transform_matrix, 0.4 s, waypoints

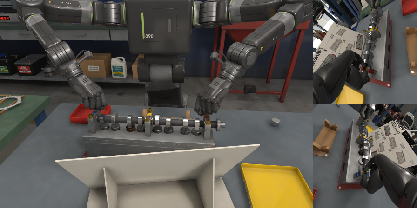R 423 -189 159, 0 0 -100, 40 91 0, 2, tips 18 34 106, 19 58 108, 6 45 62, -10 42 56, -22 42 51. L 419 205 159, 0 1 -100, -59 81 0, 2, tips 18 -34 106, 19 -58 108, 6 -45 62, -10 -42 56, -22 -42 51. Base. Camera 1079 127 582, -86 -12 -50, -13 99 -2
right matrix: -0.914 0.405 -0.001 0.423 0.405 0.914 -0.002 -0.189 0.000 -0.002 -1.000 0.159; gripper: 0.002; thumb: 0.018 0.034 0.106; index: 0.019 0.058 0.108; middle: 0.006 0.045 0.062; ring: -0.010 0.042 0.056; little: -0.022 0.042 0.051
left matrix: -0.806 -0.592 0.003 0.419 -0.592 0.806 0.006 0.205 -0.006 0.003 -1.000 0.159; gripper: 0.002; thumb: 0.018 -0.034 0.106; index: 0.019 -0.058 0.108; middle: 0.006 -0.045 0.062; ring: -0.010 -0.042 0.056; little: -0.022 -0.042 0.051
base: 0.000 0.000 0.000

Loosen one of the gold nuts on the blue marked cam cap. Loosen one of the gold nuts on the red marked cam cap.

right matrix: -0.990 -0.142 -0.001 0.422 -0.142 0.990 -0.004 -0.187 0.002 -0.004 -1.000 0.159; gripper: 0.000; thumb: 0.020 0.052 0.095; index: 0.022 0.039 0.096; middle: 0.006 0.045 0.063; ring: -0.011 0.042 0.056
left matrix: -0.372 -0.928 -0.005 0.417 -0.928 0.372 0.004 0.206 -0.002 0.006 -1.000 0.158; gripper: 0.000; thumb: 0.021 -0.053 0.094; index: 0.022 -0.039 0.095; middle: 0.006 -0.045 0.063; ring: -0.010 -0.043 0.055
